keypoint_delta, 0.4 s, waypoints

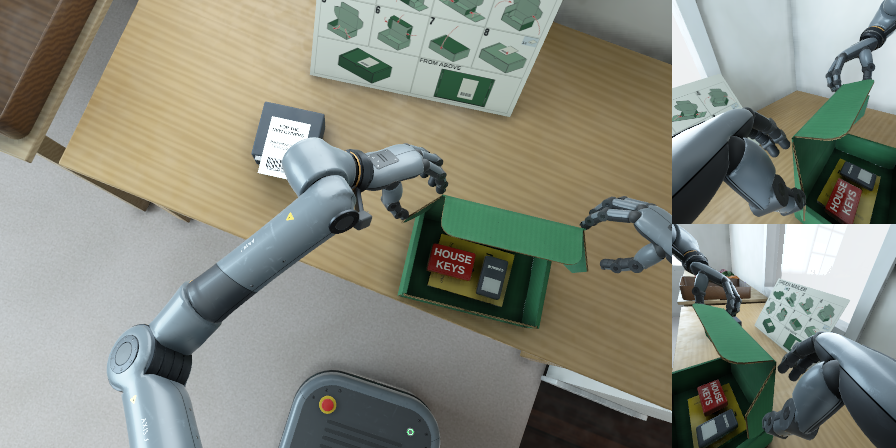R 422 908 117, -51 86 -8, -35 -12 93, 53, tips 17 12 124, 27 82 125, 6 82 124, -16 83 121. L 134 908 190, 40 85 -33, -76 11 -64, 54, tips 17 -11 124, 27 -82 125, 6 -82 125, -16 -82 121. Base. Camera 1888, 0 99 16, 100 0 0

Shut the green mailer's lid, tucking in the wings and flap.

R456506508502502499499500507t500500500i500500500m500500500r500500500 L543506486502501505496501499t500501500i500499500m500501500r500500500 B500500500
